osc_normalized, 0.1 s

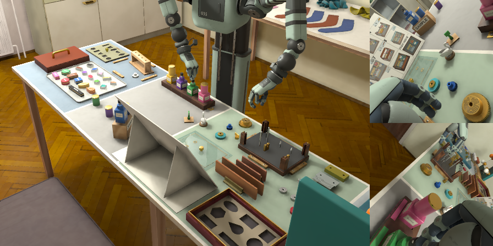R 375 63 110, -1 0 -100, 43 90 -1, 0, tips 10 35 104, 18 34 101, 5 41 104, -8 36 47. L 419 412 113, -1 0 -100, -81 59 1, 25, tips 13 -20 104, 20 -59 106, 5 -58 105, -8 -34 55. Base. Camera 1724 952 942, -68 -47 -56, -57 82 0

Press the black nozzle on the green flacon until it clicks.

[0.001, 0.001, 0.014, 0.000, 0.000, 0.000, 1.00, 0.000, 0.000, 0.000, 0.000, 0.000, 0.000, 0.000, 0.000, 0.000, 0.000, 0.000, 0.000, 0.000, 0.000, 0.000, 0.000, 0.000, 0.000, 0.38, 0.000, 0.000, 0.000, 0.000, 0.000, 0.000, 0.000, 0.000, 0.000, 0.000, 0.000, 0.000, 0.000, 0.000, 0.000]
